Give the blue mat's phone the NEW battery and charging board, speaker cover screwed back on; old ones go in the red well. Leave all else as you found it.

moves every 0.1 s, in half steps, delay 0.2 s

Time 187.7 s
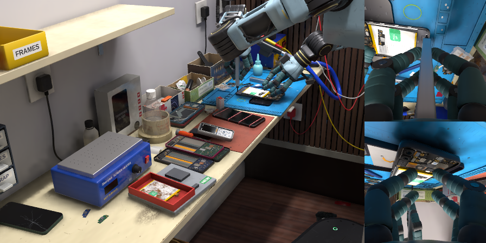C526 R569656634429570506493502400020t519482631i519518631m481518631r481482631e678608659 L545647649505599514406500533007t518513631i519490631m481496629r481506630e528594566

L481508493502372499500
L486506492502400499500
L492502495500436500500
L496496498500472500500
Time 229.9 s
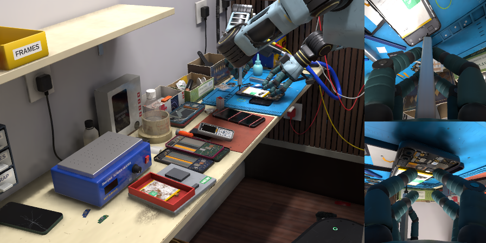C526 R569656634428570506493502400020t519482631i519518631m481518631r481482631e678608659 L544647654493598517411502454007t518514631i519490631m481496629r481506630e535599568

L501492502501512502500i498524487
L506490506500548500500i498524487
L513492506500590500500i498524487
L519496505500622500500i498524487
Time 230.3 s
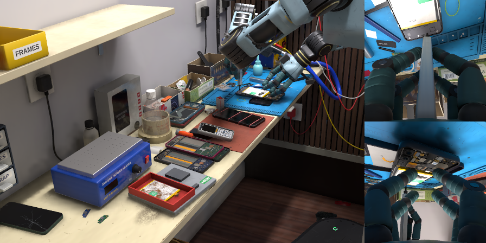C526 R569656634428570506493501400020t519482631i519518631m481518631r481482631e678608659 L542646653489598515424502435007t518513631i519490631m481496629r481506630e536600569

L522498501500642500500i498524487e480482494
L522500498499650498500i498524487
L520500495499652498500i498524487
Ri500502500 L519502489499652498500i498524487
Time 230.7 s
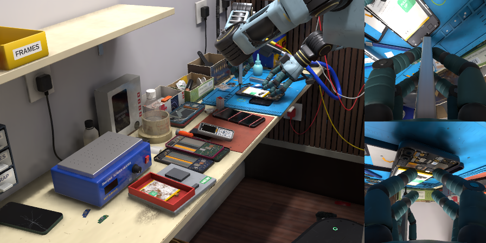C526 R569656634428570506493501400020t519482631i519518631m481518631r481482631e678608660 L546645654499598518401501489007t518513631i519490631m481496629r481506630e533597568

L514500484501652497500i498524487
Rt502495501 L511500479502654499500i498524487
L507500477502654499500i498524487
L503500477500654500500i498524487
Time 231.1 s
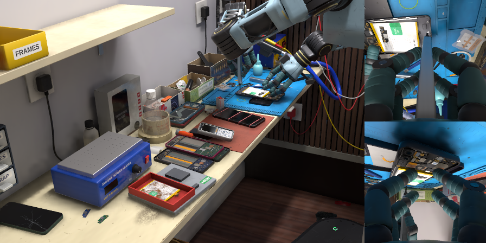C526 R569656634428570506493501400020t519482631i519518631m481518631r481482631e678608659 L549645652514598512427502569007t518513631i519490631m481496629r481506630e531593570

L498498478500654500500i498524487
L494498478500654500500i498524487
Rt503496502 L488498479500652500500i498524487e510478529
L484498482500652500500i498524487
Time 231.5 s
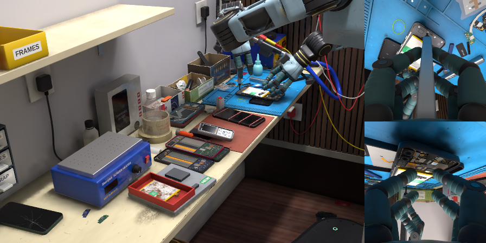C526 R569656634429570506493501400020t518482631i519518631m481518631r481482631e678608659 L550645647518598497507502600007t518513631i519490631m481496629r481506630e531588574

L480498486498654501500i498524487
L478500490498654501500i498524487
Ri500501501 L477500497498654501500i498524487
L477502500500652500500i498524487
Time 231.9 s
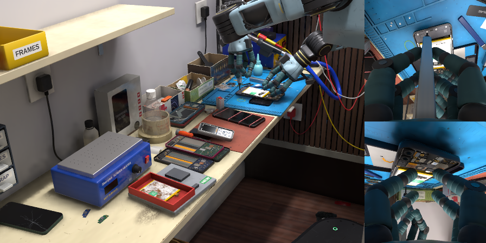C526 R569656634429570506493501400020t518482631i519518631m481518631r481482631e678608659 L547645644509598484581502558007t518513631i519490631m481496629r481506630e532584578

L477500505500652500500i498524487
Rt503496502 L478498511500652500500i498524487
Rt503496503i500501501 L479498515498652501500i498524487
L482498520498652501500i498524487
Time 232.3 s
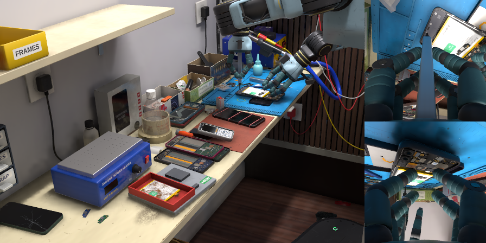C526 R569656634428570506493501400020t518482631i519518631m481518631r481482631e678608659 L543645644493598483597502474007t518513631i519490631m481496629r481506630e532580580

Ri500501501 L488500523497654499500i498524487e483484487
L493502523499646498500i498524487e481490484
L497506514500604500500i498524487
L497510507502556499500i498524487
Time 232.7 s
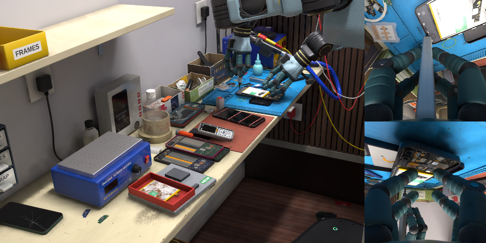C526 R569656634428570506493501400020t518483632i519519631m481518631r481482631e678608659 L540645648482598494542502409007t518513631i519490631m481496629r481506630e529576579

Rt503495501 L498514501i498524487
L497518499i498524487
L498514501500500500500i498524487
Li498524487
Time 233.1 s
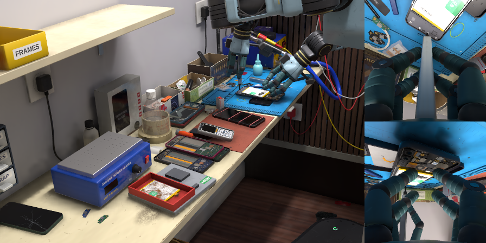C526 R569656634429570506493501400020t518482632i519518632m481518631r481482631e678608660 L540646650481598503497502400007t518513631i519490631m481496629r481506630e527576577

Li498524487
Li498524487
Li498524487
L499508498i498523487
Li498523487
Ri500502500 Li498524487
